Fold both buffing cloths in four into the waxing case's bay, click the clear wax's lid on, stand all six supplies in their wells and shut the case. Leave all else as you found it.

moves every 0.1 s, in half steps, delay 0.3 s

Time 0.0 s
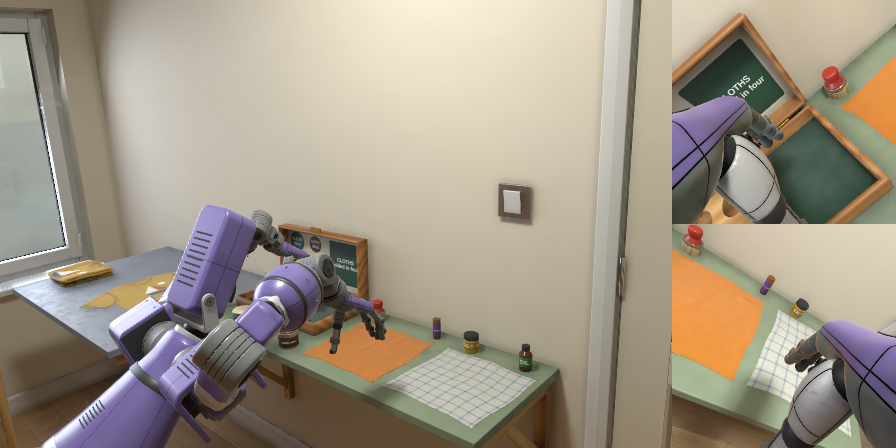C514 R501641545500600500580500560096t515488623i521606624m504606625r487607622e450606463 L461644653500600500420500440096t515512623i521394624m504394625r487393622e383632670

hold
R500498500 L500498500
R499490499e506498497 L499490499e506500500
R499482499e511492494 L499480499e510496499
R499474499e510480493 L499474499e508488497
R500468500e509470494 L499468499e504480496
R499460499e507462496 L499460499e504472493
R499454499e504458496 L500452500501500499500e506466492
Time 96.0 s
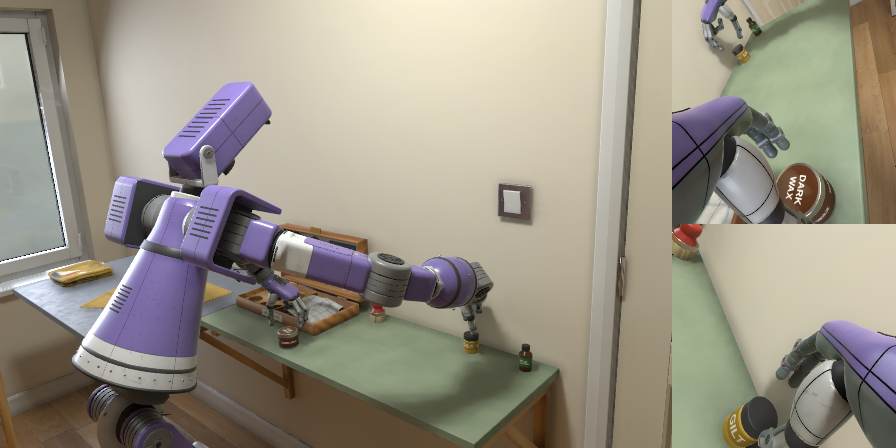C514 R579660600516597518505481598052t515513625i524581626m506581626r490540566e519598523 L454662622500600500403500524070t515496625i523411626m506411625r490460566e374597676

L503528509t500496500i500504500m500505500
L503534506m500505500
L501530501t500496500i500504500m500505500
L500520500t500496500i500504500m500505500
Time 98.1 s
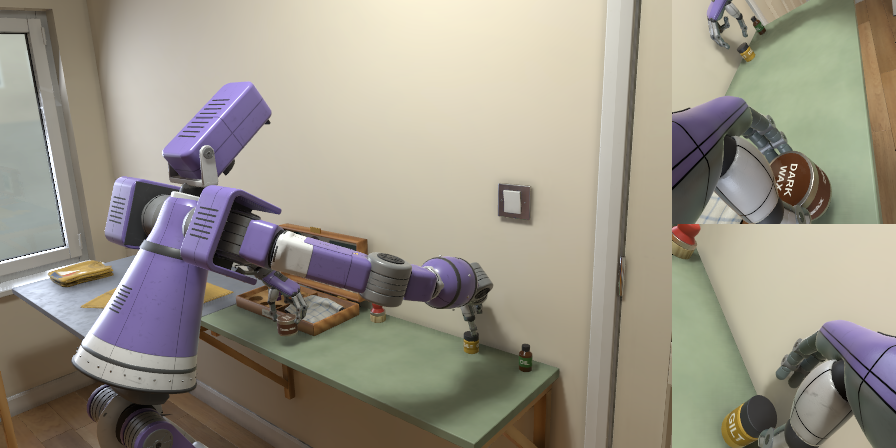C514 R579660600517597518505481598052t515513625i524581626m506581626r490540566e519598522 L454658631500600500403500524052t515489625i524422625m507422625r490460559e370592677

L502496602
L502498605
L502498605r500499499
L502498608
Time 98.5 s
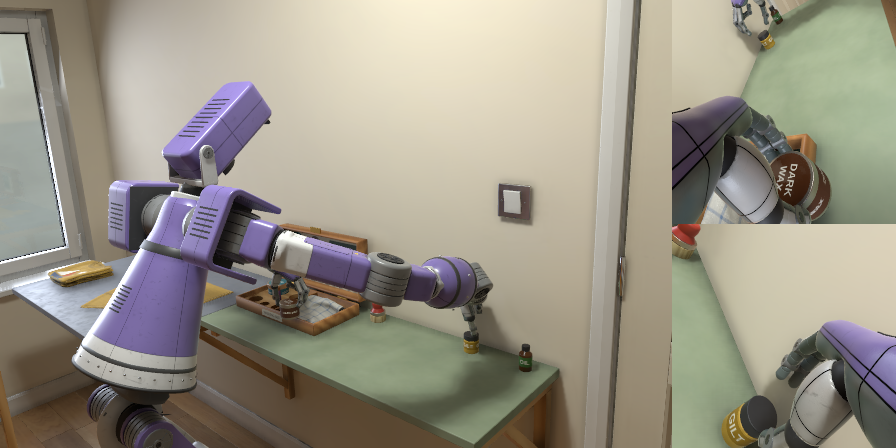C514 R579660600517597518505481598052t515513625i524581626m506581626r490540566e519597523 L454656652500600500403500524051t515489625i524422625m507422625r490458557e363583678

L500498606
L500502600
L502500605
L502502599
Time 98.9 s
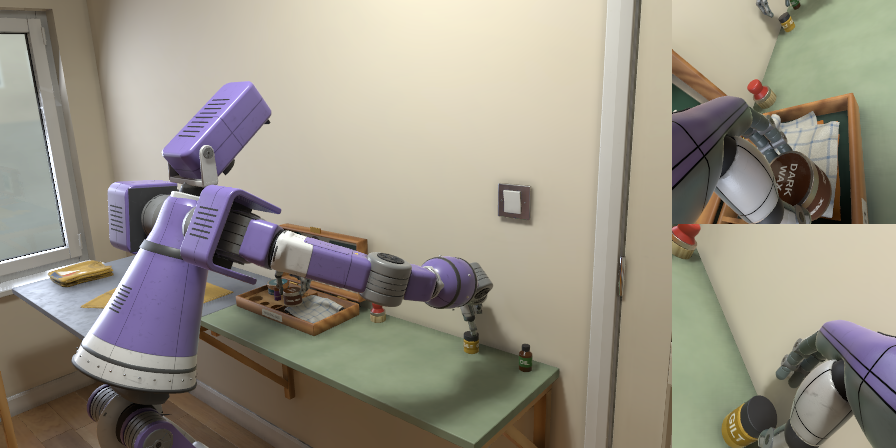C514 R579660600517597518505481598052t515513625i524581626m506581626r490540566e519597523 L454656674500600500403500524051t515489624i524422625m507422625r490457556e362582678

L503506592
L502520568e533514502
L500530542
L500522520
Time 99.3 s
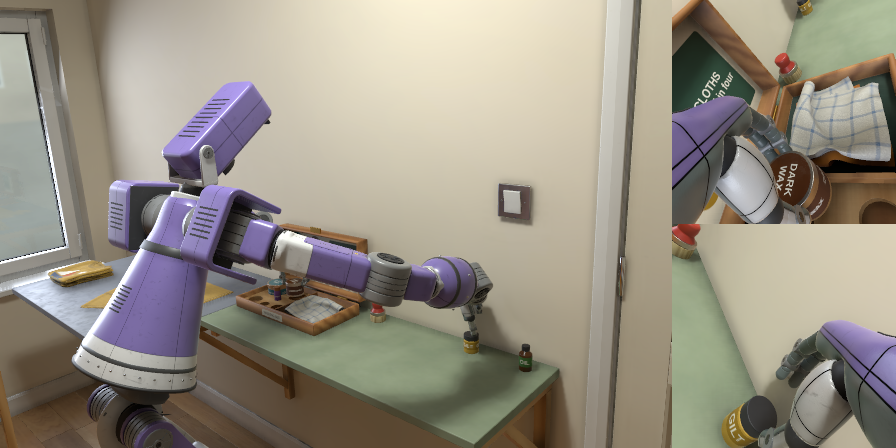C514 R579660600517597518505481598052t515513625i524581626m506581626r490540566e519597523 L455657696500600500403500524051t515489624i524422625m507422625r490457556e367586678

L500508506
L500500500
hold
hold
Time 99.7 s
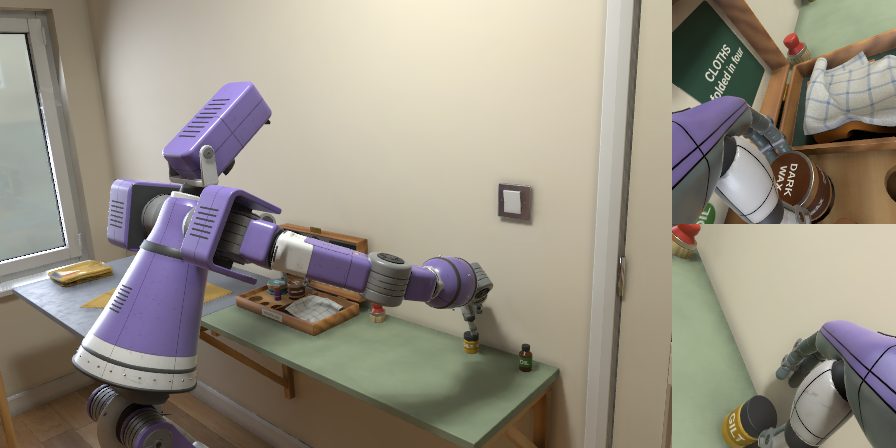C514 R579660600517597518505481598052t515513625i524581626m506581626r490540566e519597523 L455661701500600500403500524051t515489624i524422625m507422625r490457556e371588678

L501500501
L501502501
L501506499
L500510500
L500510500
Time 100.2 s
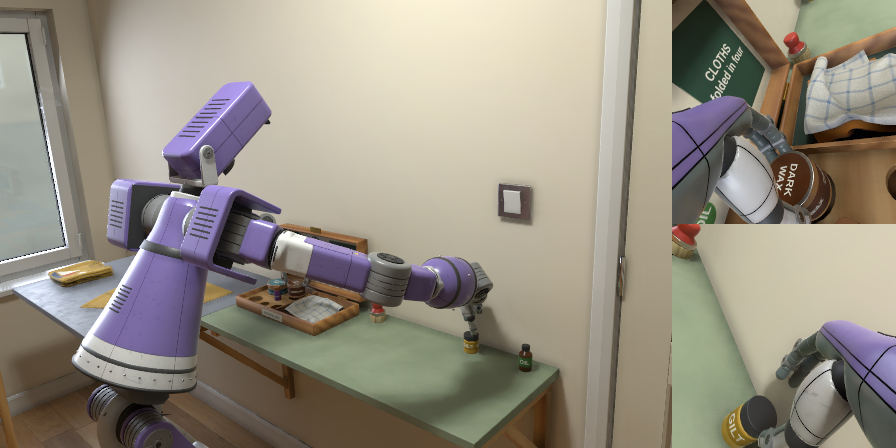C514 R579660600517597518505481598052t515513625i524581626m506581626r490540566e519597523 L455661701500600500403500524051t515489624i524422625m507422625r490457556e371588678

L500510500
L500510500
L500510500
L500510500
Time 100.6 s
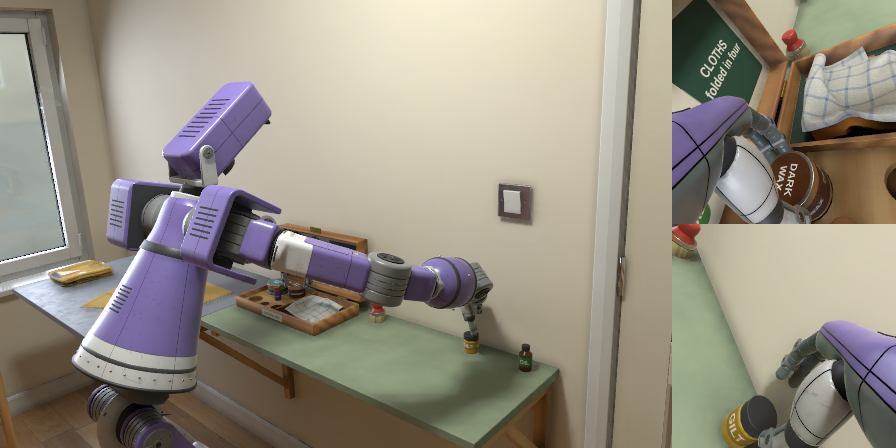C514 R579660600517597518505481598052t515513625i524581626m506581626r490540566e519598523 L455664701500600500403500524051t515489624i524422625m507422625r490457556e371589678

L500510500
L500510500
L500510500
hold
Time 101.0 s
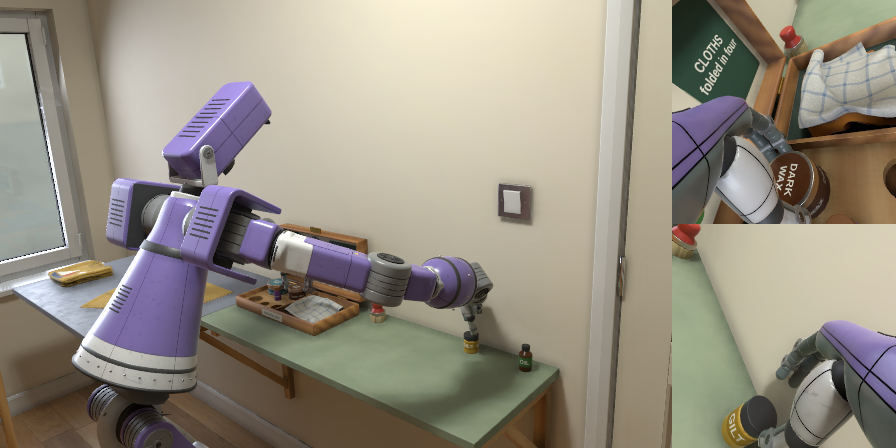C514 R579660600517597518505481598052t515513625i524581626m506581626r490540566e519598523 L455666701500600500403500524051t515489624i524422625m507422625r490457556e372591678

hold
R500520500t500502500i500497500m500496500 L500504500t501488499i499505500m500506499
R500536500t500504500i500495500m500494500 Lt500496500i500502500m500502500
R499542501t500504500i500495500m500494500 Lt500501500i500499500m500499500
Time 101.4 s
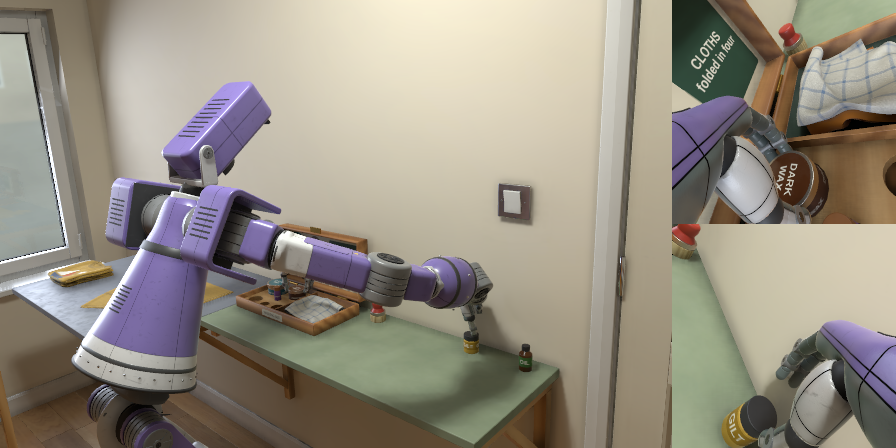C514 R579660600517597518505481598052t515513625i524581626m506581626r490540566e519597523 L455667701500600500403500524051t516488624i524422625m507422625r490457556e372591677

R500536500t500504500i500494500m500494500 Lt500501500i500499500
R499524501t500505500i500494500m500494500 Lt500501500i500498500m500498500
R500508500i500494500m500494500 L500500500t500502500i500497500m500497500
Rt500505500i500494500m500494500 L500488500t500505500i500493500m500493500r500501502
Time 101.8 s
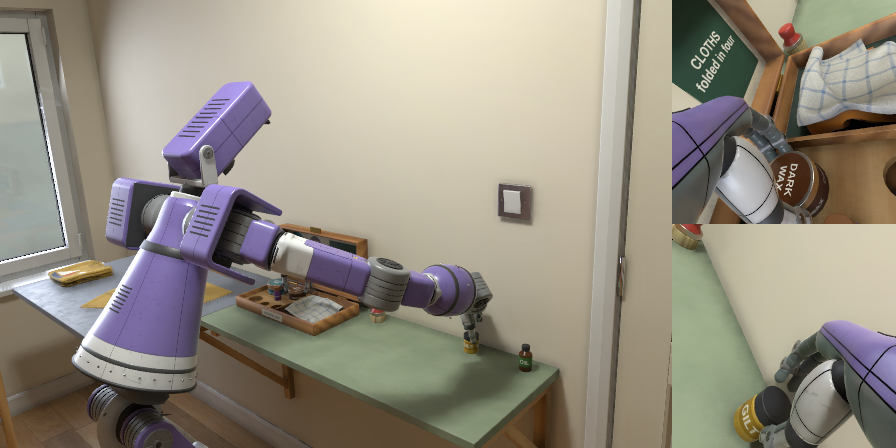C514 R579668600517597518505481598042t515517625i524575626m506574626r490540566e518602526 L455667701500600500403500524055t516491624i524421625m507421625r490457556e372591677

Rt500500499i500494500m500499500 L500476500m500493500r500501505
Rt500505499i500498499m500497498 L500462500t500502500r500502506
Rt501511498i499496499m500495498r500500498 L500454500r500501506
Rt501517497i499495498m500493497r500500497 L500458500t499499500i500499500r500501505
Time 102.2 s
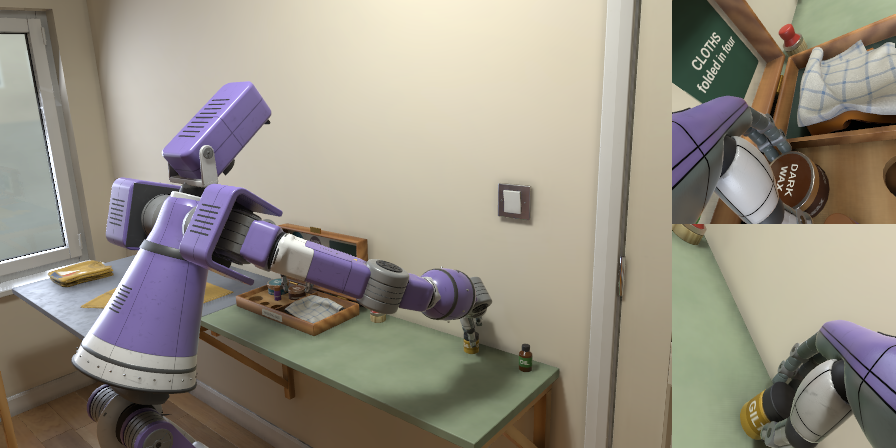C514 R579669600517597518505481598036t515519625i524569626m506570626r490540566e517603526 L455665701500600500403500524065t516494624i524414625m507414625r490458558e372590678

Ri499494499r500500497 L500470500e494480503
Rt501516497i499493498m500492497r500500497 L500484500r500500502
Rr500500497
hold
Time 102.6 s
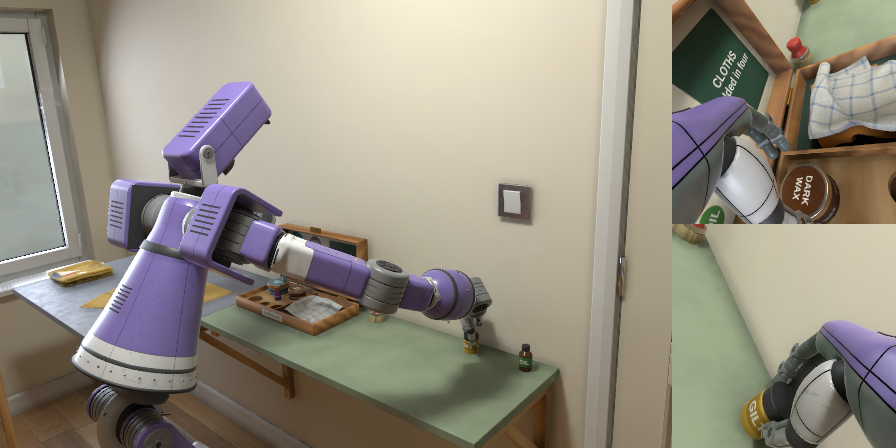C514 R579669600517597518505481598034t515520624i524569625m506569625r490540563e517603526 L455657701500600500403500524066t515494624i524413625m507413625r490460565e370586678

Rr500501497
R500494500 L500494500t500497500i500503500m500503500
R499468501 L492472500500498500500t500492500i500505500m500505500
R493442507t502516497m500492498r500501498 L479448498500496500500t500490500i500505500m500505500
R466440519 L446452497500488500500t500496500i500505500m500505500
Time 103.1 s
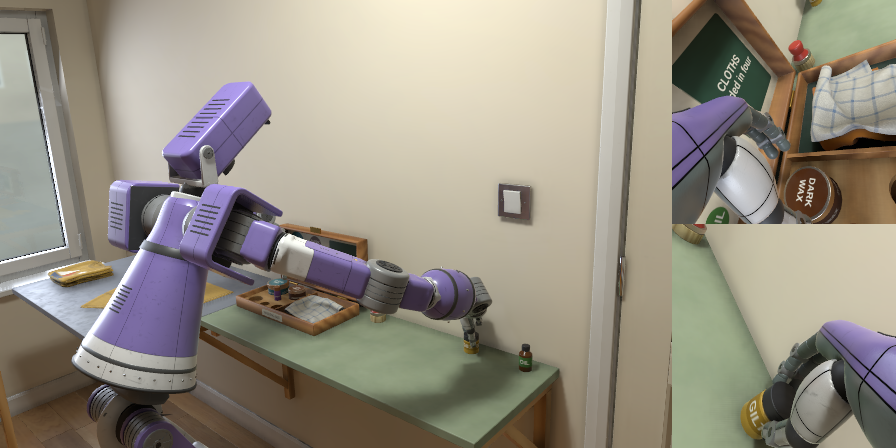C514 R579669600517597518505481598034t515520624i524569625m506569625r490541559e517602526 L455656701500600500403500524066t515494624i524413625m507413625r490460566e369585678

R439456535 L415470493500480500500t500497500i500505500m500505500
R420474547r500501499e505468476 L398488493499474501500t500501500i500501500m499500500
R412484553 L395494493497474500500t500495500i500502500m500502500r500500499
R410492551 L398498493499476499500t500499500i500502500m500502500r500500501
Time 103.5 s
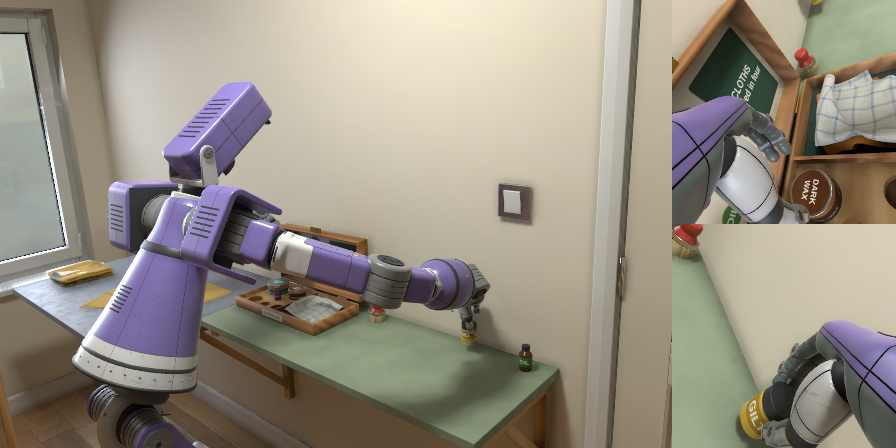C514 R575659603517597518505481598033t515520624i524569625m506569625r490542557e519596519 L447647701500600501402500517052t515486624i524419625m507419625r490460566e356580677

R409496553 L400500492500476500500t500497500m500502500r500501500
R407498554 L400500492499476501500t501492499i500505500m500505500r500500498
R407498554 L401500493499476501500t500501500i500501500m500501500r499500500
R407500557499500501500 L398502493499476501500t500502500i500499500r500500501
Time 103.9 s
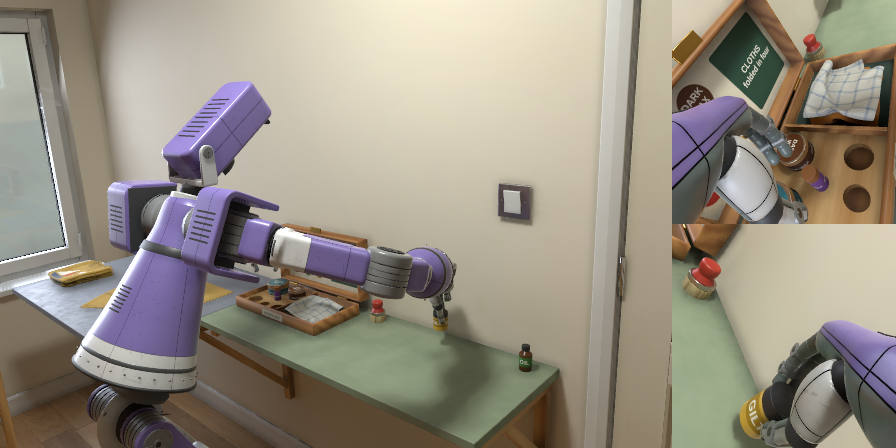C514 R556656613517597517505481598033t516520624i524569625m507569625r490543556e519591517 L425646699500600500400500498047t515483625i524422625m506422625r490460566e335578668

R409500556 L402506495500476500500m500498500
R406500556 L422516495500480500500e450496451
R407498554e498528544 L449524497500488500500t500501500e473502470
R406500555e495528552 L475518497499494501500e489504486
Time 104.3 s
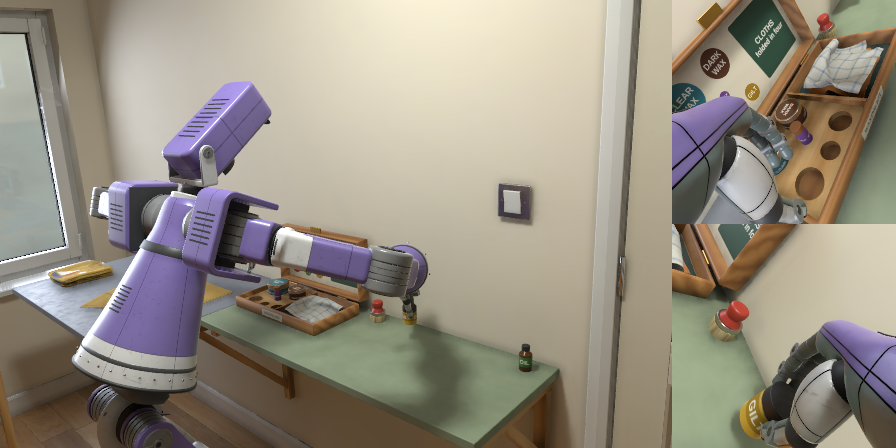C514 R536656625517597517505482598033t516520625i524569625m507569625r490543556e520595523 L403646697500600500402500480044t515483624i524423625m506423625r490460566e319575655

R409498556e491530556 L493506501
R407502554e487536561
R409500556t500516497e484534566
R407500554e479532570
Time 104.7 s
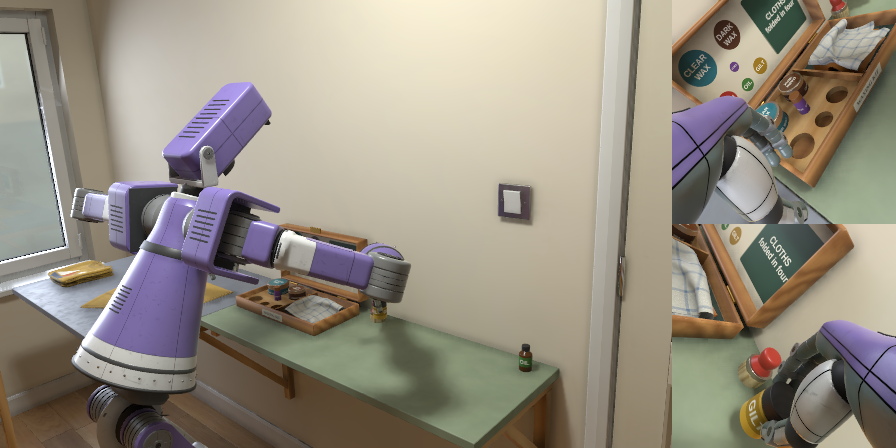C514 R516656637517597517505482598033t516520625i524569625m507569625r490543556e518601533 L394649697500600500404500472046t515484624i524423625m506423625r490460566e315575651

R407500554e474530573
R406498556e468530576
R406500556e462528579
R407500554e459524579
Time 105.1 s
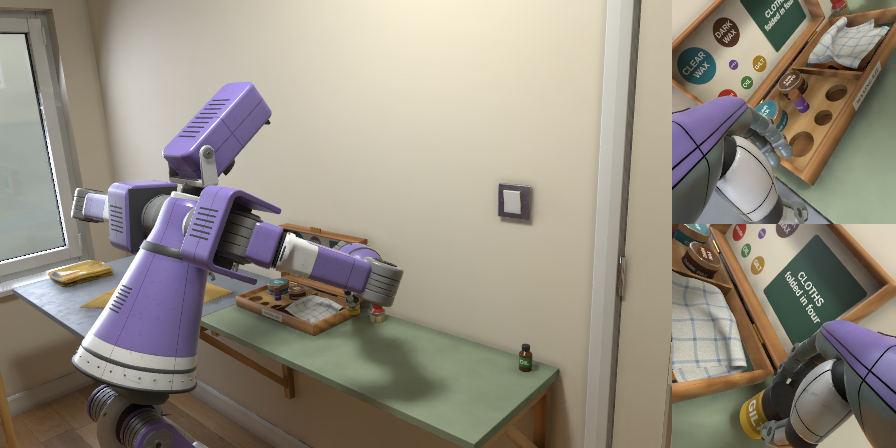C514 R496656648517597517506482598033t515520625i524569625m507569625r490543556e514608548 L394650697500600500404500472046t515484624i524423625m506423625r490460566e315575651

R406498556e452520580
R406498556e448518579
R405500554e441514577
R406500553e436510574
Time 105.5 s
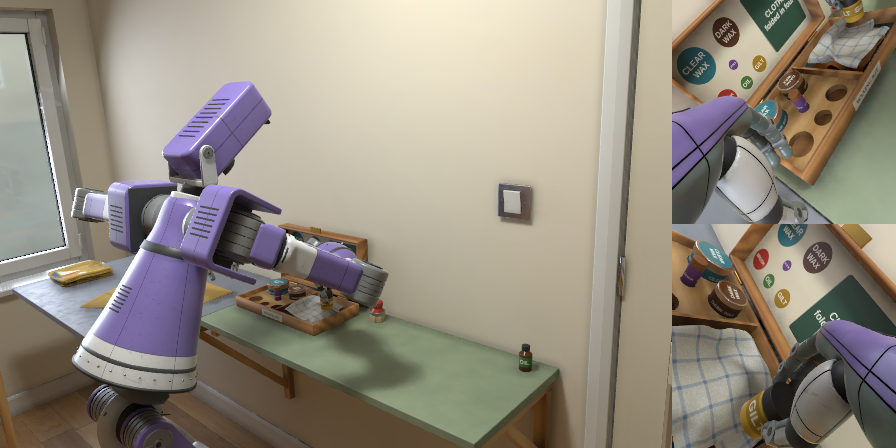C514 R476656660517597517505482598033t515520625i524569625m507569625r490543556e505614565 L394650697500600500404500472046t515484624i524423625m506423625r490460566e315575651

R407498554e431506570
R410502551e430506566
R416508549e436494563
R437520536e453486546
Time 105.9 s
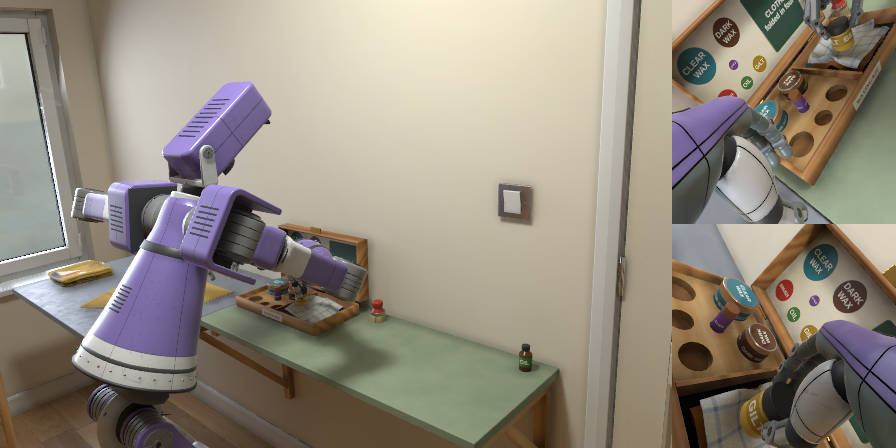C514 R456656672517597517505482598033t515520625i524569625m507569625r490543556e491616581 L394650697500600500404500472046t515484624i524423625m506423625r490460566e315575651

R462526524e467492526
R482522510
hold
hold
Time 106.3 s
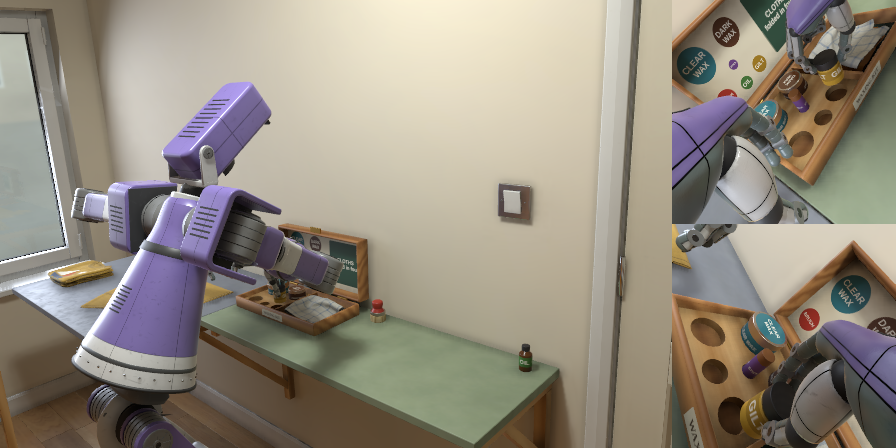C514 R441659681517597517505482598033t515520625i524569625m507569625r490543556e480614591 L394650697500600500404500472046t515484624i524423625m506423625r490460566e315575651

R501500499500498500500
hold
hold
hold
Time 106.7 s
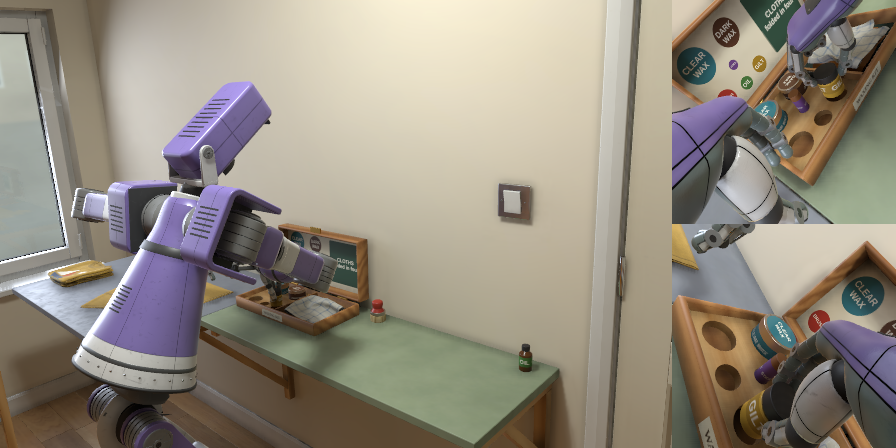C514 R439661681517597517505482598033t515520625i524569625m507569625r490543556e479615591 L394650697500600500404500472046t515484624i524423625m506423625r490460566e315575651

R500500500497500500500
R500502500494500503500
R499504501
R500508500
R500510500
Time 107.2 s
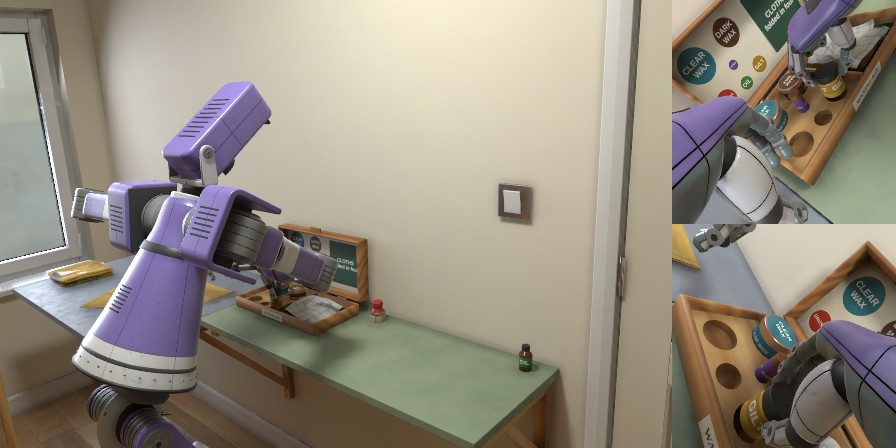C514 R439661681517597516505483598033t515520625i524569625m507569625r490543556e479615592 L394650697500600500404500472046t515484624i524423625m506423625r490460566e315575651

R501512501
R500510500
R500510500
R500510500
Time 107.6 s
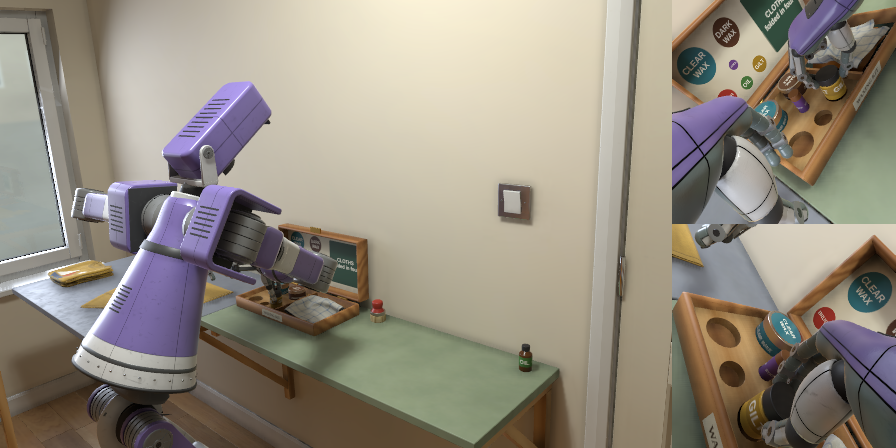C514 R439663681516598515505485599033t515520625i524569625m507569625r490543556e479615592 L394650697500600500404500472046t515484624i524423625m506423625r490460566e315575651

R500510500
R500510500
R500510500
R500506500
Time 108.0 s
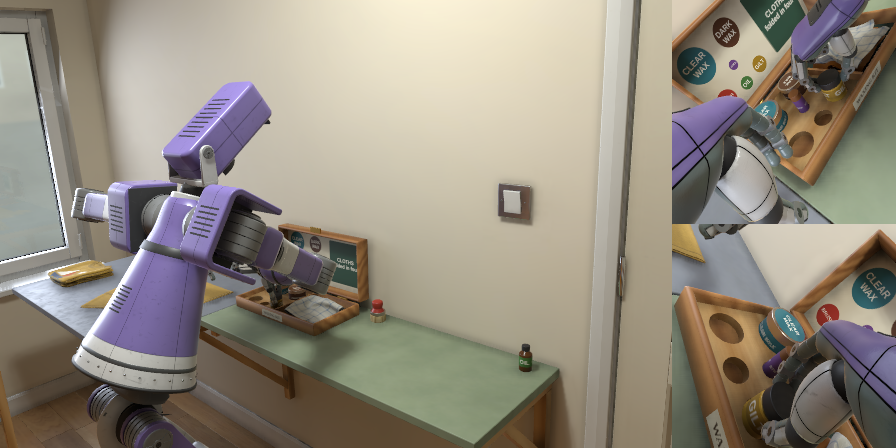C514 R439665681516598515505485599033t515520625i524569625m507569625r490543556e478616591 L394650697500600500404500472046t515484624i524423625m506423625r490460566e315575651

hold
hold
Rt500508499i500497500m500496499
Rt501500500i500500501m500499500
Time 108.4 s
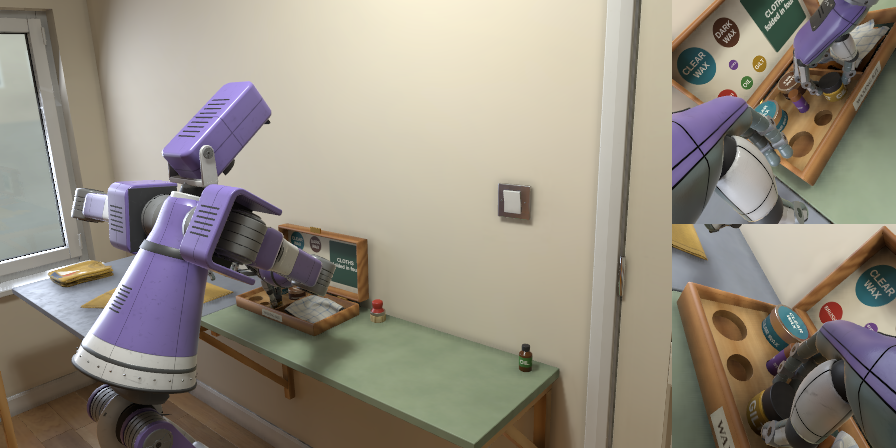C514 R439667681516598515505484599033t515520625i524569625m507569625r490543556e478617591 L394650697500600500404500472046t515484624i524423625m506423625r490460566e315575651

Rt500499500i500501500m500501500
Rt500499500i500502500m500502500
Rt500498500i500502499m500502500
Rt500497500i500503500m500503500
Rt500495500i500507500m500508500r500499504
Rt500498500r500498506
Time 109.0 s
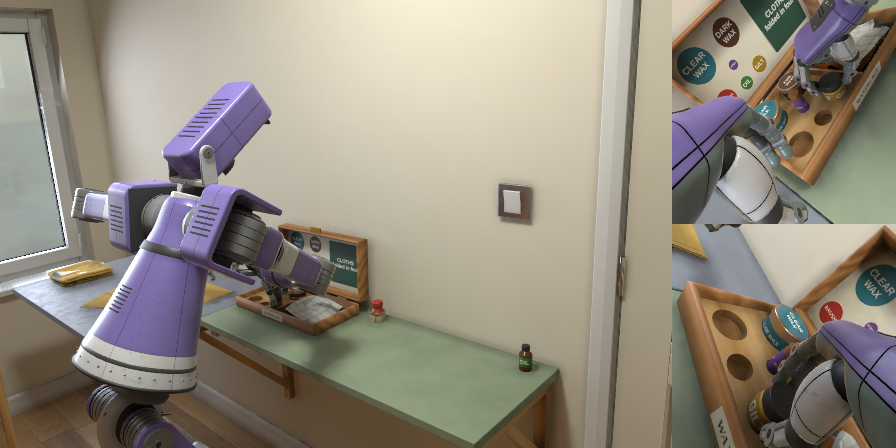C514 R439667681516598515505485599038t515518625i524571625m507571626r490543556e478617591 L394650697500600500404500472046t515484624i524423625m506423625r490460566e315575651

Rm500504500r500497507
Rr500499505
Rr500500504
hold
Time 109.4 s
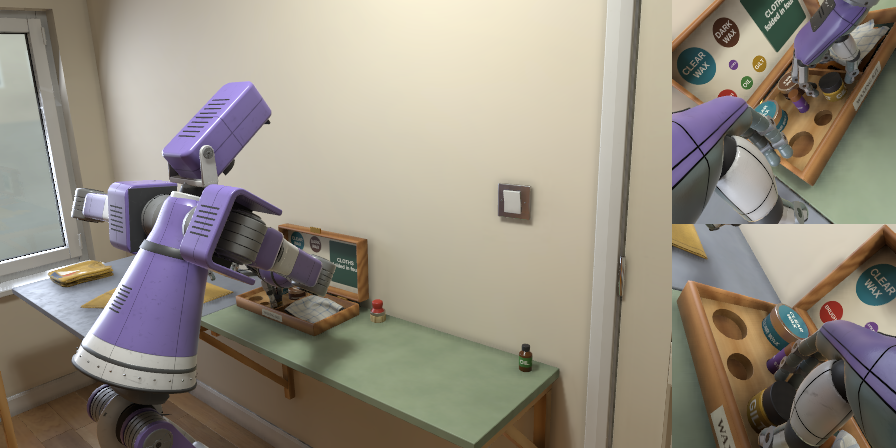C514 R439667681516598515505485599048t515515625i524577625m507578626r490541562e478617591 L394650697500600500404500472046t515484624i524423625m506423625r490460566e315575651

hold
R500498500
R501480499 L518500493501502499500
R503446497499502499500 L553500479503504497500
R524432485500506500500e535472499 L582500467503506497500
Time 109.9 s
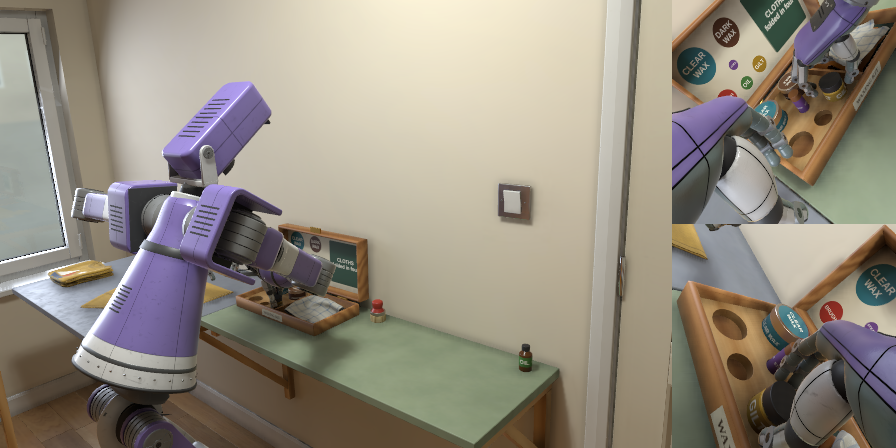C514 R439667681516598515505484599048t515515625i524578625m507578626r490541566e478617591 L394650697500600500404500472046t515484624i524423625m506423625r490460566e315575651

R558444462501510501500e561480474 L598500460506508497500
R585466444503514503500e574492447 L605498459506508497500
R594480439503516503500e571500436 L607498457504508496500
R595490437503516503500e566502430 L602500459504508496500
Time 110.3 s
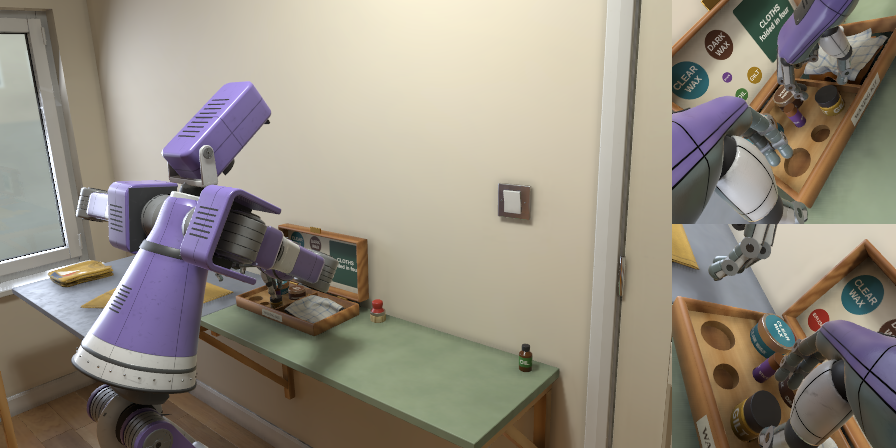C514 R443656679516598515508484598048t515515625i524578625m507578626r490541566e485613589 L406650692501600501403502475046t515484624i524423625m506423625r490460566e321576657

R595498435500516503500e560502424 L602502459504508496500
R597498436501518501500e555498421 L604498460506508494500
R595500437503518503500e550496420 L604500457504508496500
R595500437503516503500e546494418 L602500459506508497500
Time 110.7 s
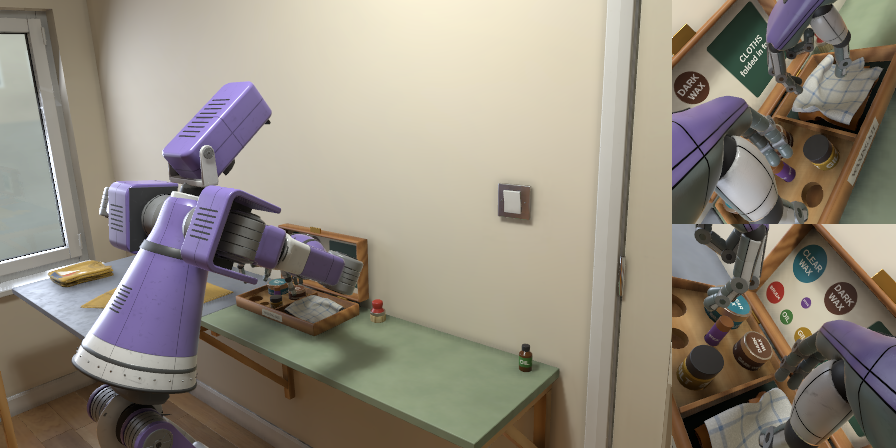C514 R462652666516598515519482596048t515515625i524578625m507578626r490541566e500613574 L429650683504600505402505482046t515484624i524423625m506423625r490460566e336579668

R594502439503516503500e541490416 L602500459506508497500
R597502436503518503500e535486416 L605498459506508494500
R595500437503518503500e529482415 L604500457506508494500
R595500437501516501500 L602500459504508496500
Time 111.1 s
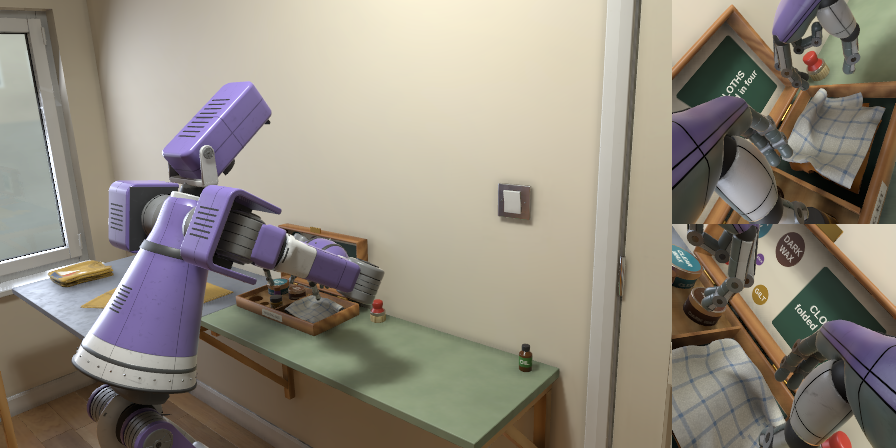C514 R483652653516598515531480593048t515515625i524578625m507578626r490541566e510612556 L451650675506599508401507488046t515484624i524423625m506423625r490460566e355583676

R597500436501516501500 L605498459504510496500
R593502437503516503500 L602500462507508496500e602512495
R594500439503518503500 L604500463507508496500
R597500436503518503500e508468428 L608500464506508494500
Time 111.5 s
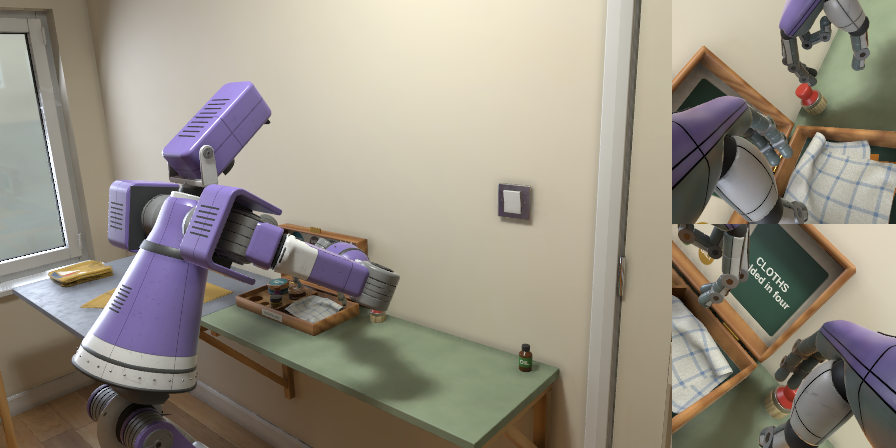C514 R504652639516598515543479588048t515515625i524578625m507578626r490541566e515608538 L474650666510599511401510494046t515484624i524423625m506423625r490460566e377587678

R595500437503516503500e505466434 L606498472504508496500
R597500436503516503500e501468438 L609500480504510496500
R597502436503518503500e498474443 L610502493506510494500
R594498439504518501500e496474450 L592512502506506494500
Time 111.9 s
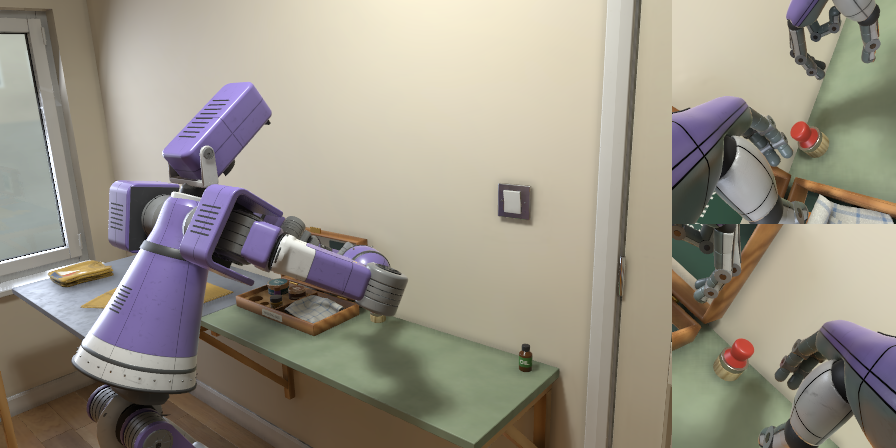C514 R524652626516598516554478581048t515515625i524578625m507578626r490541566e517602523 L496650659513598514401513501046t515484624i524423625m506423625r490460566e399588674

R594500439504516501500e495476458 L559534506503504497500
R595498437504516501500e495476463 L530536507503502497500
R594500436503516503500 L511520506
R594500436503518503500
